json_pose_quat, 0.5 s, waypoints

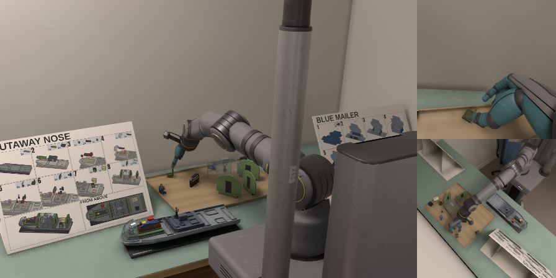R 747 34 62, 23 34 -91, 83 -56 0, 16, tips 13 19 105, 13 59 106, 5 37 62. Base. Camera -663 618 710, 84 -43 -34, -45 -89 2
{"arm": {"position": [0.747, 0.034, 0.062], "rotation": [0.097, -0.864, -0.458, -0.185], "gripper": 0.016, "thumb": [0.013, 0.019, 0.105], "index": [0.013, 0.059, 0.106], "middle": [0.005, 0.037, 0.062]}, "base": [0.000, 0.000, 0.000]}

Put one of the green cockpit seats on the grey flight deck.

{"arm": {"position": [0.750, 0.039, 0.036], "gripper": 0.010, "thumb": [0.013, 0.025, 0.105], "index": [0.013, 0.054, 0.106]}}
